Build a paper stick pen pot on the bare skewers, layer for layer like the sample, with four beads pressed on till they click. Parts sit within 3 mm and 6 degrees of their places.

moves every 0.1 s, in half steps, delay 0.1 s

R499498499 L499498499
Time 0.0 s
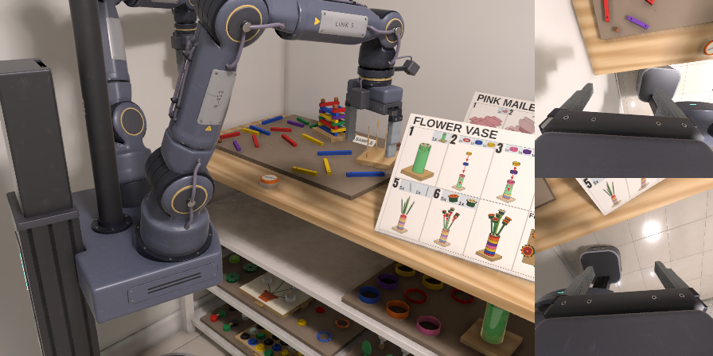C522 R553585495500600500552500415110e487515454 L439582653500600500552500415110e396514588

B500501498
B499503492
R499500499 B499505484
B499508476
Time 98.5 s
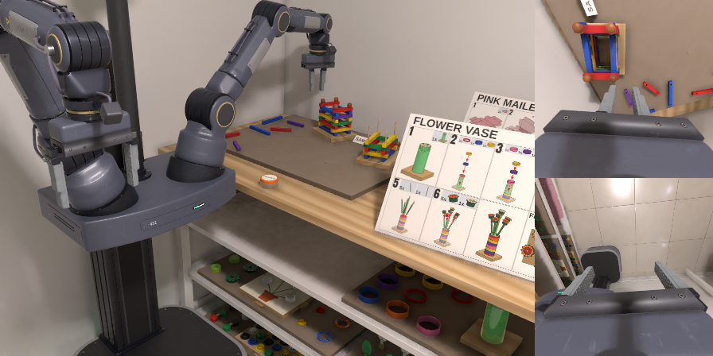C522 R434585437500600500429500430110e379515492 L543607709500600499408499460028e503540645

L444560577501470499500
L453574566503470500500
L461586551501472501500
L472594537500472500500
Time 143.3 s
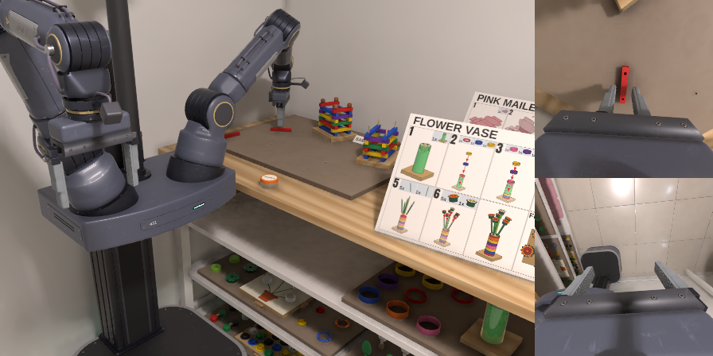C522 R434585437500600500429500430110e379515492 L514641710500600500481500402028e512544641

L499522499
L497512500
hold
hold
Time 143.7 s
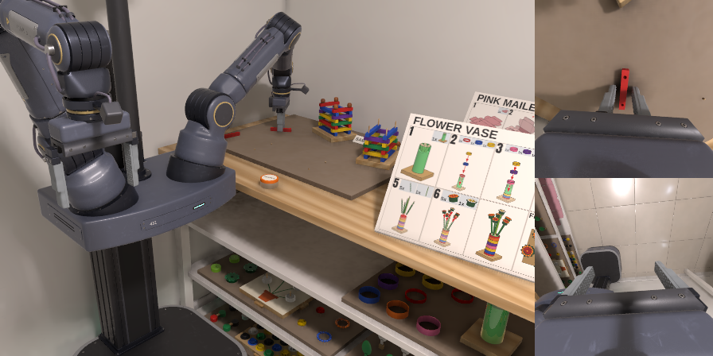C522 R434585437500600500429500430110e379515492 L514644710500600500481500402028e512546642

hold
L499498499499500501481
hold
L500498500500500500500
hold
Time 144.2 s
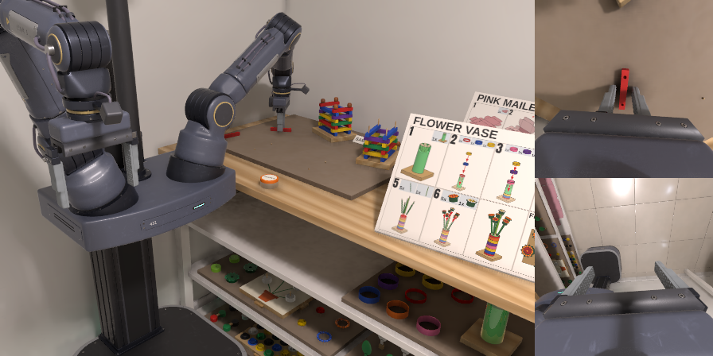C522 R434585437500600500429500430110e379515492 L514644710499600500481499402017e512546642

hold
hold
L499482499
L501450496500502500500
L514420486500506500500
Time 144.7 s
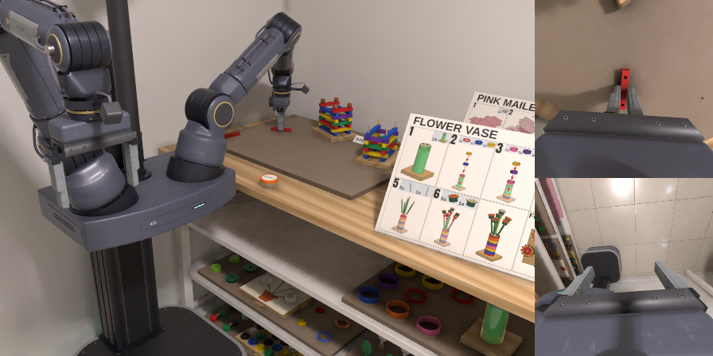C522 R434585437500600500429500430110e379515492 L515643710500600500481500402011e512545642

L534410471500508500500
L552414458500508500500
L566426447500508500500
L572438441500510500500
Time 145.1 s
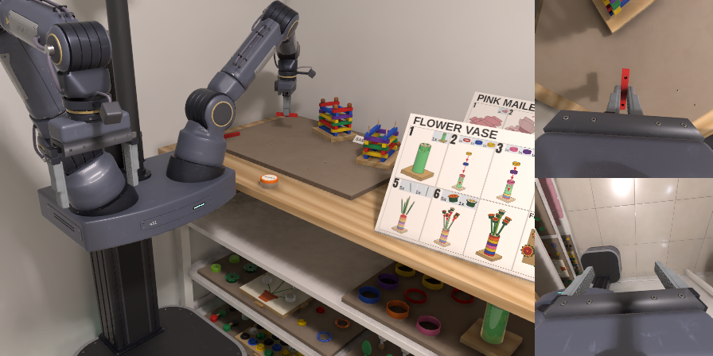C522 R434585437500600500429500430110e379515492 L521626705500600500476500403011e510536634

L574450438500510500500
L581456434500508500500e502480458
L583462433500508500500
L583468433497508500500
